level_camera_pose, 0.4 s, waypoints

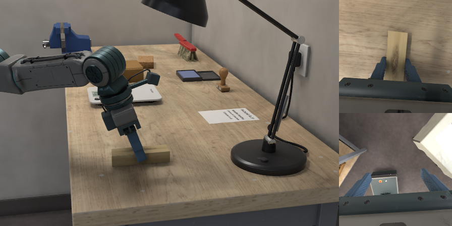R -317 255 391, 0 100 0, -54 0 -84, 110. L -63 434 985, 33 94 7, 21 0 -98, 39. Camera 459, 0 33 94, 100 -1 0
R421564348500600500446500416110 L484609496533594507521500402039

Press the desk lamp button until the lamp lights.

L484609496533594507521500402065
